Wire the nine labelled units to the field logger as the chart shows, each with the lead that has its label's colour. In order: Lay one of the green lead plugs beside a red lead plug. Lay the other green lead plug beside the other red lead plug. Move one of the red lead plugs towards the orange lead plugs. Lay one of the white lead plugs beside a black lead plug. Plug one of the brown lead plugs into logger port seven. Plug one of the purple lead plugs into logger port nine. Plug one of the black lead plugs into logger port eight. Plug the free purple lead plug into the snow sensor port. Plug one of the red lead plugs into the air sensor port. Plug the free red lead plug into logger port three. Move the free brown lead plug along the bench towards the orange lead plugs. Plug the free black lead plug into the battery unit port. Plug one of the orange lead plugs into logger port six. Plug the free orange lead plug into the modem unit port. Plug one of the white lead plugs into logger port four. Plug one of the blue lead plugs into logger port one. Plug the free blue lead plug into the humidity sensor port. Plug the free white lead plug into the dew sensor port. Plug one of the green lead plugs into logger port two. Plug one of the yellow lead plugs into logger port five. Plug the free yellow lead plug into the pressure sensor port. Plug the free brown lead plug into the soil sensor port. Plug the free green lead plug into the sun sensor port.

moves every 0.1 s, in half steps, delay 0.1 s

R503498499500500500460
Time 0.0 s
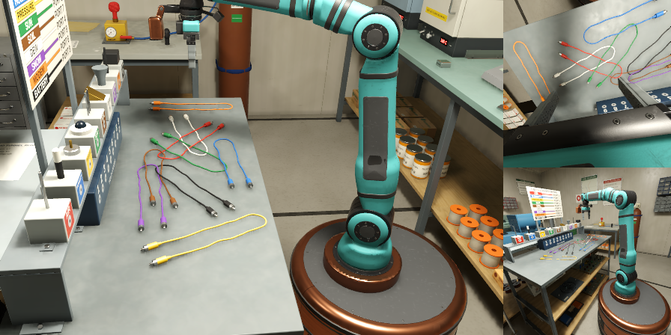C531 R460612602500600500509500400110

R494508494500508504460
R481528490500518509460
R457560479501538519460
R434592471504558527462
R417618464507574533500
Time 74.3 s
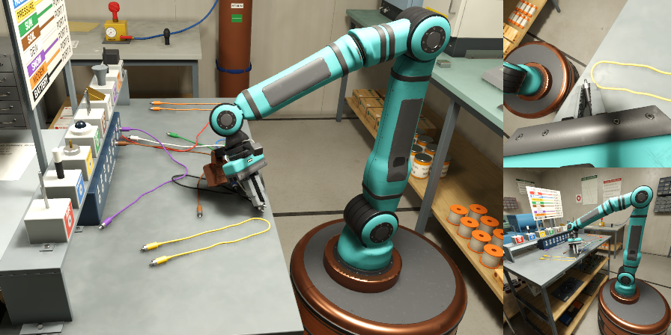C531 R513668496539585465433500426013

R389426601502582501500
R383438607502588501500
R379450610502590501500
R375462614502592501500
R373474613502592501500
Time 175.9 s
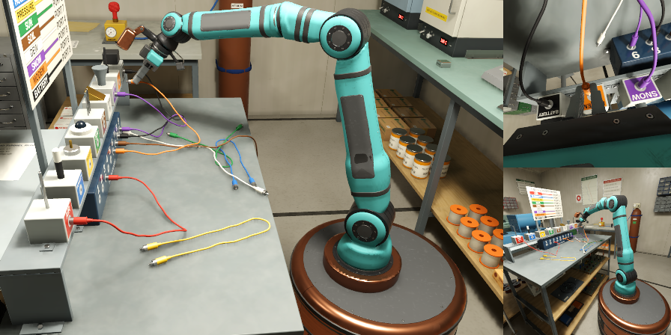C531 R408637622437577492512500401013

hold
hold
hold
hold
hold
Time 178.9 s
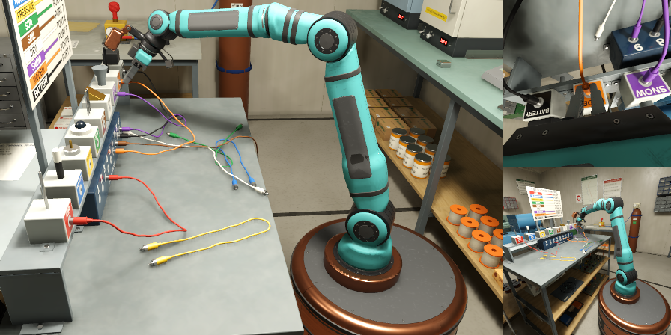C531 R401637620441580492513500401013

hold
R490498497
R496498498
R501498498
R505498498
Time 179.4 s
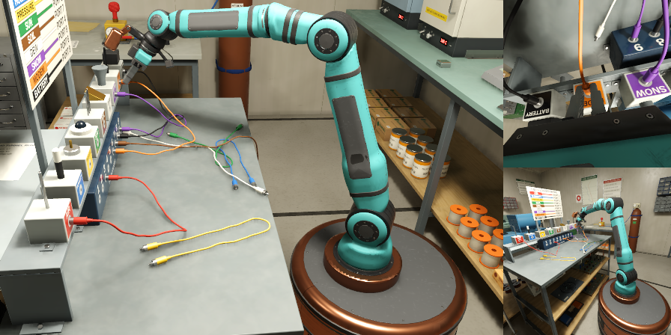C531 R401637620441580492512500401013

hold
hold
hold
hold
R504496497500500500518
hold
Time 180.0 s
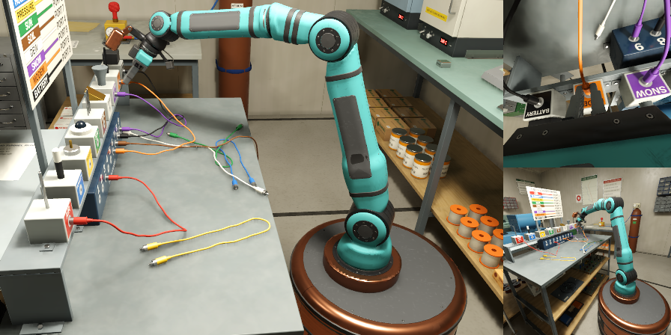C531 R401637620439579493512500401013

hold
R503496499
R504494500
R520482501
R539466498500498500500
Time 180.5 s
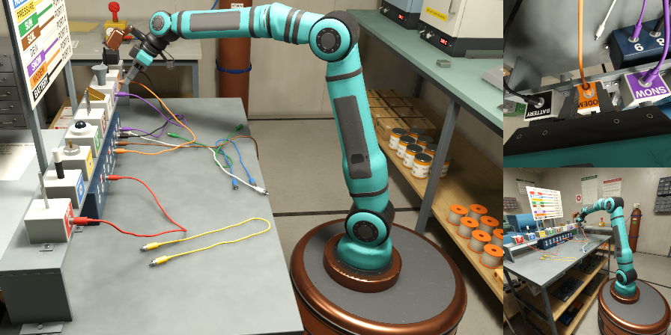C531 R402637620439579493512500401031

R575444488499488502500
R605434470499476502500
R625446440498458504500
R635470414499442506500
R632500394496430507500
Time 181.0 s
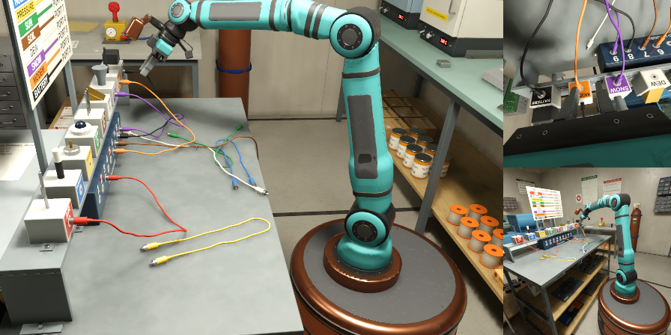C531 R420627615440578483527500404031

R628516385496424507500
R624528378494422506500
R623532377493420505500
R622536375491418504500
R622538375491418504500
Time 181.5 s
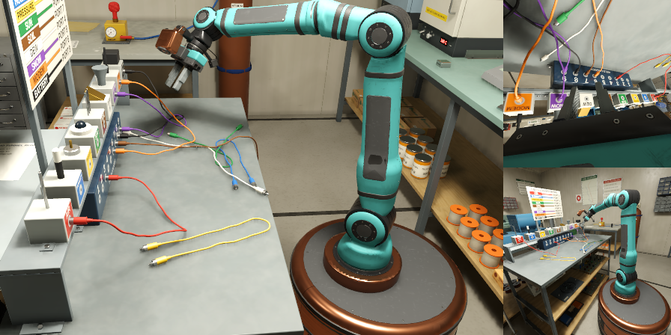C531 R447631591454574451574501432031

R620540374489418503500
R622540375490418501500
R622540375490418501500
R621540377489418499500
R621540377489418499500
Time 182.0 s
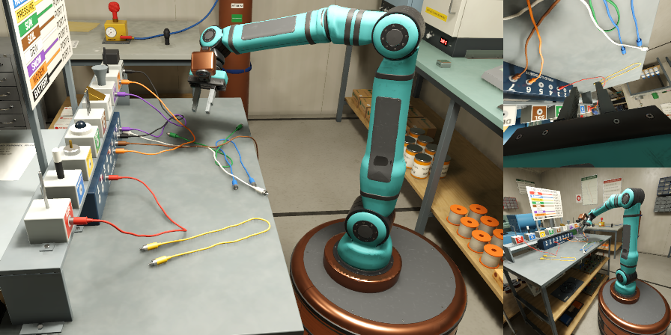C531 R472640565488569429599501485031

R621542377490418497500
R618546377490418497500
R620548378491420495500
R618554382492420494500
R613558386492422494500
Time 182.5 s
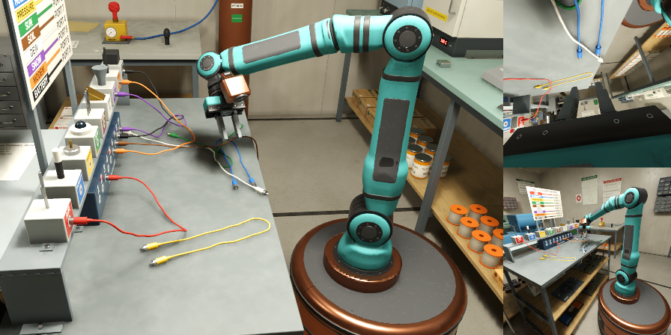C531 R497649540532564430591501542031

R600562399492432494500
R581564417494444494500
R557558444496462495500
R533550468499476497500
R515530485
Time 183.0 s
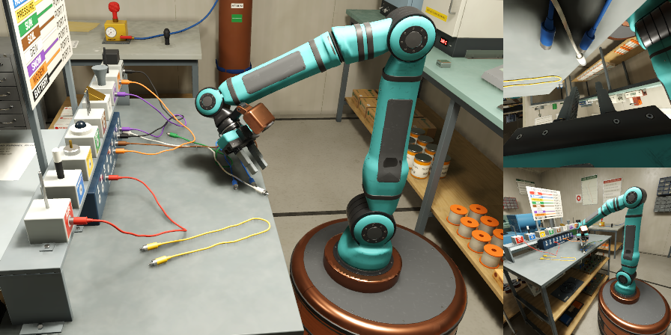C531 R515662522560560447566501575031

R507514495
hold
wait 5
R500500500
hold
hold
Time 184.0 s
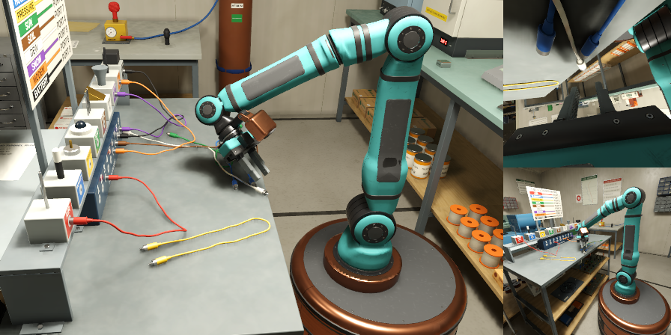C531 R516665521562560449563500577031

R502498501
hold
hold
R503514499
R501530498
R501548498499502497500
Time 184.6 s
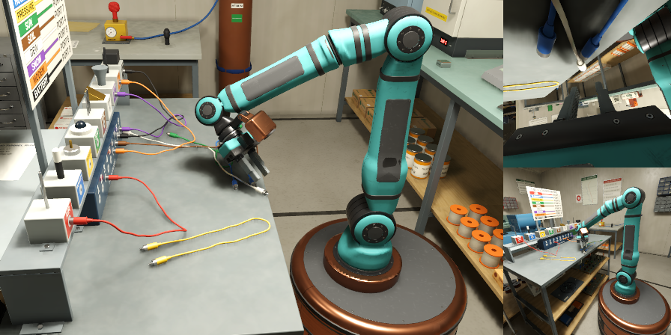C531 R516667521562560449563500577031

R500552500
R500546500
R500534500
hold
hold
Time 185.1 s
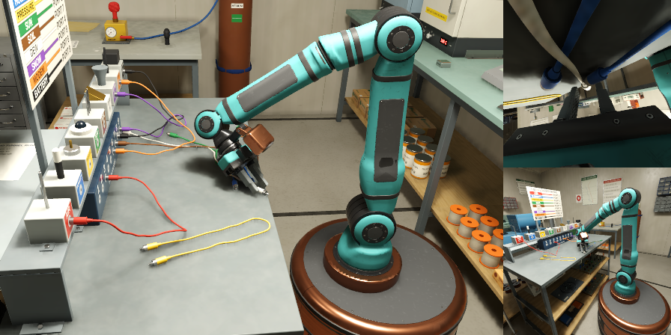C531 R516676521562559448564500577031

hold
R502498501500500500469
hold
hold
hold
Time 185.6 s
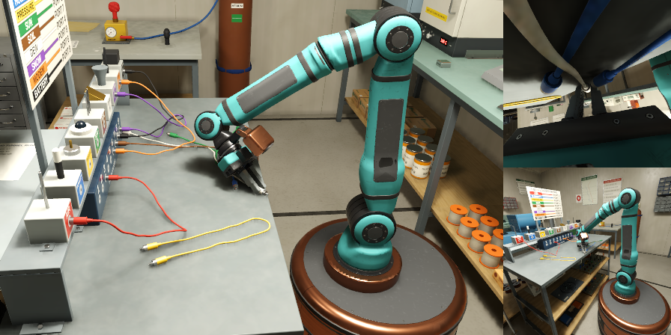C531 R516677521562558448564500577013

R501496498
R500480496500502500500
R500462487499506502500
R494440460499516502500
R490428429500528500500
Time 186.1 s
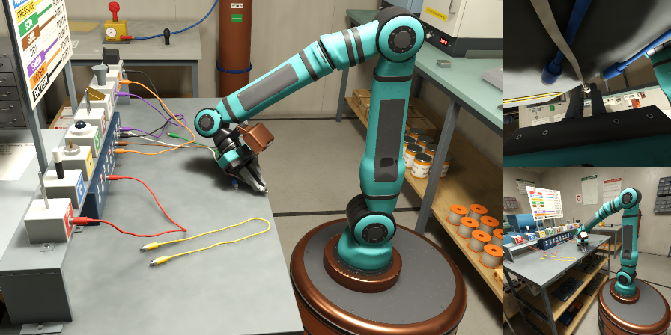C531 R516673520561559447565500576013

R483432396500538500500
R484444373500544500500
R484458362499546502500
R486466356497544501500
R488472353497542501500
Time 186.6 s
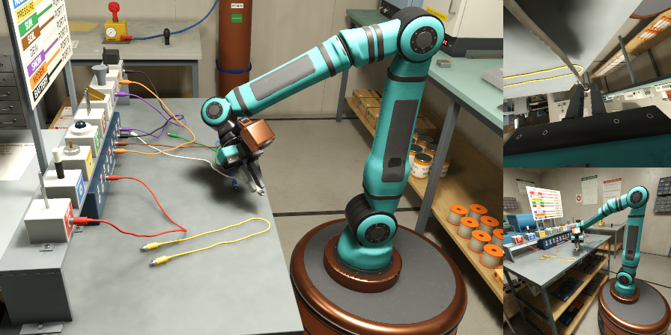C531 R512661496545560433583499555013

R491478352497540501500
R493482353497538501500
R495484354497536501500
R495486352497534501500
R495488352499534502500
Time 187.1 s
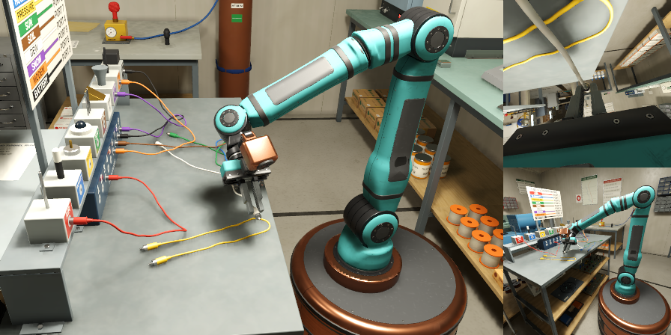C531 R511658465525559423595499531013

R498490351499532502500
R501492355499532502500
R501494360497530501500
R502496369497528501500
R502496383497526501500
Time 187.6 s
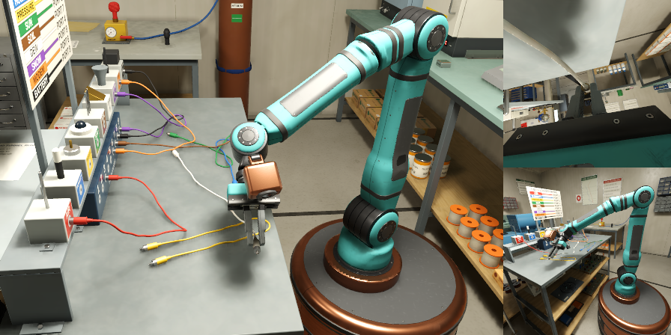C531 R510656435507560420600499508013

R503496397499522502500
R503496415499518502500
R502498433500514500500
R501498451498510499500
R502498467498508499500
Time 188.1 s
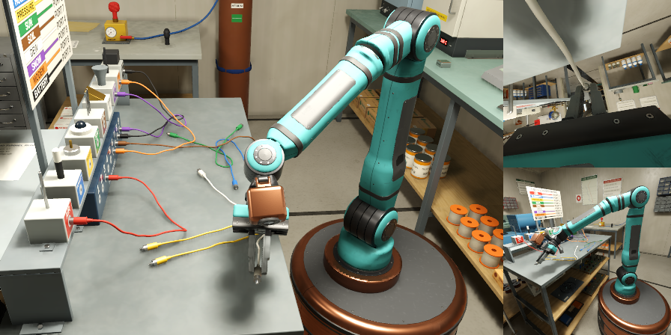C531 R511656415496559420600499494013

R501498480
hold
hold
hold
hold
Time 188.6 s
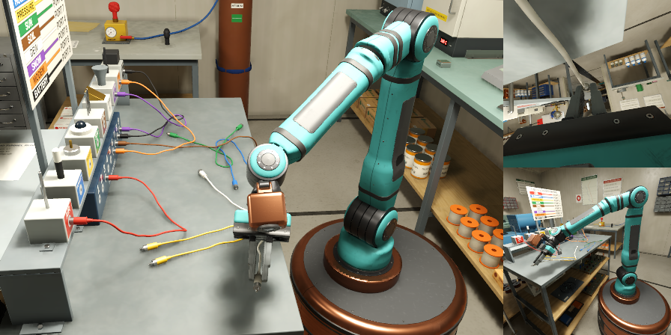C531 R511656411494559419600499492013

hold
R503496504
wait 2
R501474512502502501500
R499448520502504501500
R497406539504508500500
R494376554504512500500
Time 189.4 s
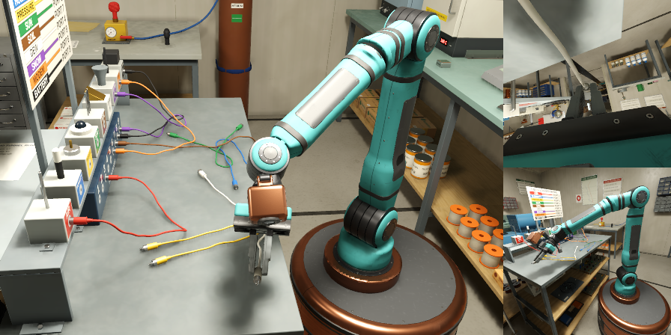C531 R510652413493560420600499490013

R492354570507516499500
R490346581507520499500
R486350593507524499500
R485356603507528499500
R480368617507534499500
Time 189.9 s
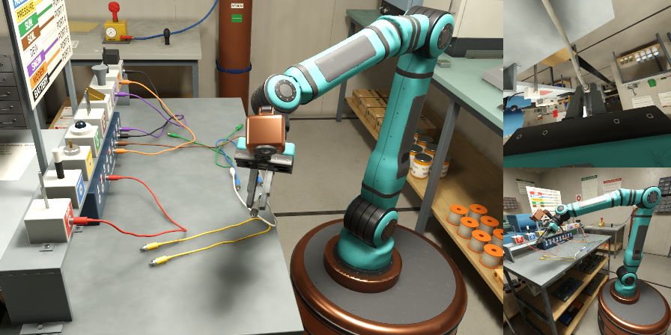C531 R508622429483563425597499477013

R476380628508538498500
R467398641508544498500
R461416649505548498500
R450440657505554498500
R442462662503556499500
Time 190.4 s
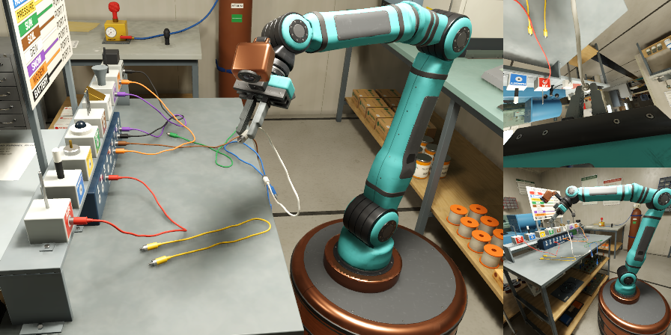C531 R501599457463567436586499450013

R433486662503560499500
R427506661502560501500
R422524658499560502500
R419540654499560502500
R418554649495558502500
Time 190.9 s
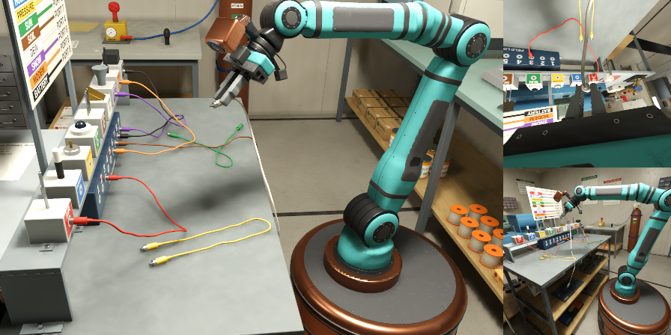C531 R486598491441568456558498419013

R415568641493556501500
R411586627487548502500
R407602609483540502500
R405620583478530502500
R402632561477522501500
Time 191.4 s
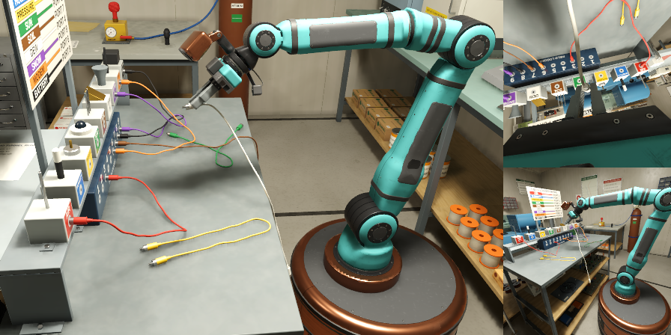C531 R467614517428564474526490404013

R399638541478516502500
R394638532480512503500
R394634525480510503500
R393628522483510502500
R390616518485508503500
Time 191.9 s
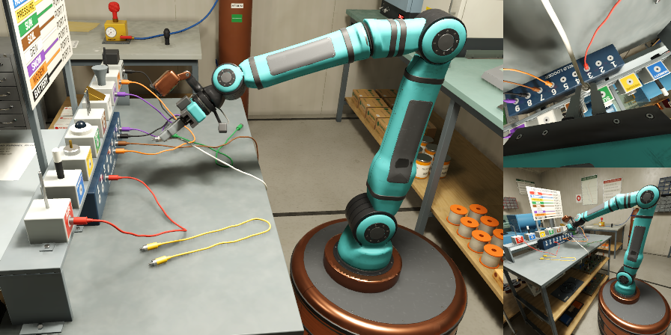C531 R445643525425559472516475405013

R390604514487508502500
R395584509489506503500
R407562504492504502500
R428534500495502502500
R449516498
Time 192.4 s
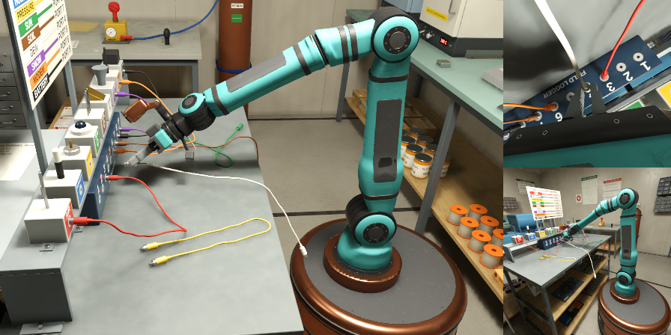C531 R422663527423556470512467406013

R473502499
R489498499
hold
hold
hold
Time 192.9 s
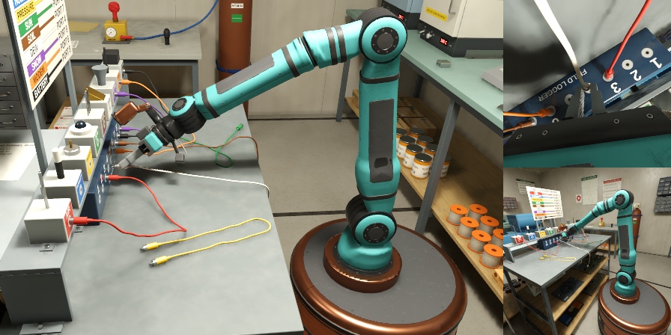C531 R417664527422556470512466407013

hold
hold
R501498498
hold
hold
